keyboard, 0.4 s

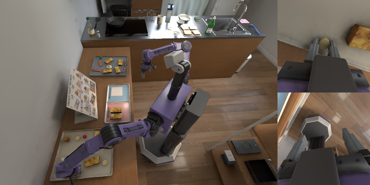R 85 861 862, 0 100 0, 57 0 82, 94. L -386 1025 90, -1 100 -1, 94 1 33, 28. Base. Camera 1044, 2 80 60, 100 -2 0

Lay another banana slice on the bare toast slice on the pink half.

L> d1 r25 w3 x1
